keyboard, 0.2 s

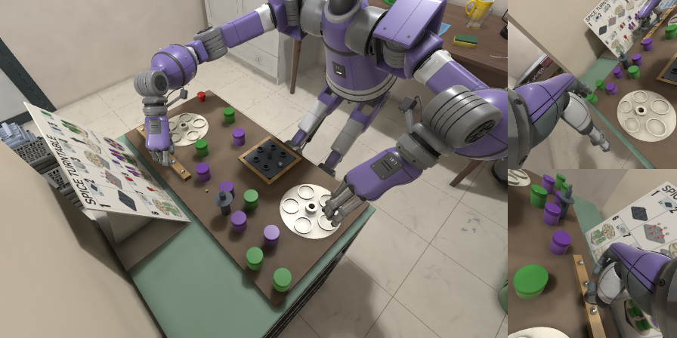R -272 598 517, 0 100 1, 4 1 -100, 9, tips 18 30 106, 18 65 108, 7 44 74, -10 40 66. L 187 450 268, -1 100 0, 93 1 36, 96, tips 15 12 123, 21 -106 124, 4 -106 125, -13 -107 122. Base. Camera 652, -2 79 62, 100 3 0

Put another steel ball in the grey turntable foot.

R> f9 x1
